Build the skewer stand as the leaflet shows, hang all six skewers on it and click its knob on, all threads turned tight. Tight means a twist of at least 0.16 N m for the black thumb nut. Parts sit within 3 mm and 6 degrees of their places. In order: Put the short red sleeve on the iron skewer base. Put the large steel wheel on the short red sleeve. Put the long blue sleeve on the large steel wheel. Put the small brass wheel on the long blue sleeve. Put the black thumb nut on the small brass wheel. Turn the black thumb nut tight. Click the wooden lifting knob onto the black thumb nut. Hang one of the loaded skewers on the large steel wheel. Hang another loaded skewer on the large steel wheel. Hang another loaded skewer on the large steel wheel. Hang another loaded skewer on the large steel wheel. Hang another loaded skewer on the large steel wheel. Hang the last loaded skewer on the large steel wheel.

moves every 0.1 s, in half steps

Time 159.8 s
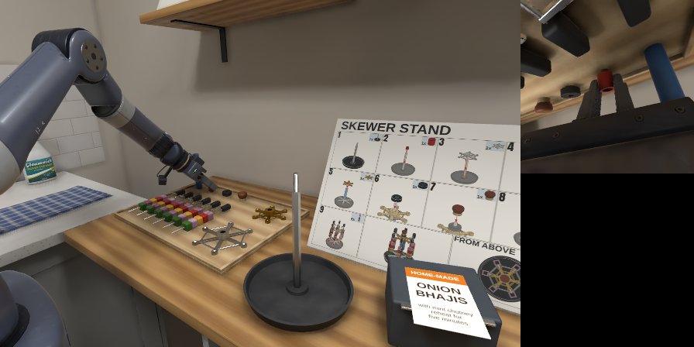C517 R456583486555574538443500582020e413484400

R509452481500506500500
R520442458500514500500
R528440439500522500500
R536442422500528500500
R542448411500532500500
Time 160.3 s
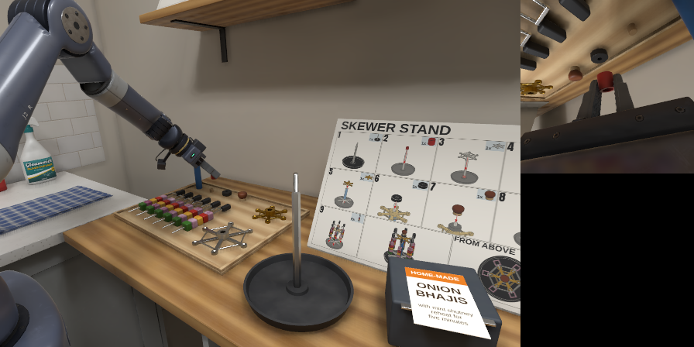C517 R464568471561574528459500591020e413472391

R545452403500534500500
R545454401500534500500
R545454399498536500500
R545456399498536500500
R543458401500534500500
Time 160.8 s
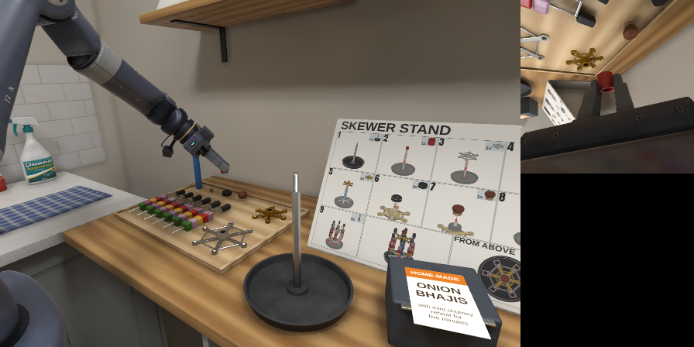C517 R476556445566575507490500600020e415461377

R543458401500534500500
R545456399500534500500
R543458401500534500500
R542460399498534500500
R544460399498534500500
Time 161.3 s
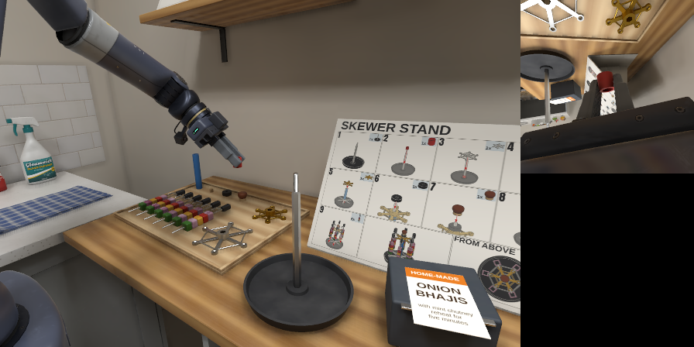C517 R488544418565575486522500598020e418454364

R543462401500536500500
R541464401500534500500
R542462399498534498500
R542462399498534498500
R541466401500534500500
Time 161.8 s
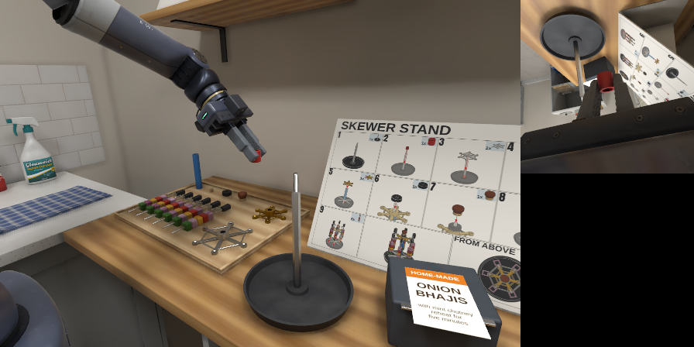C517 R500534391557574466551500586020e420450353

R541466401500534500500
R541470401500534500500
R539474402498534500500
R537480406498532500500
R531490419500528500500
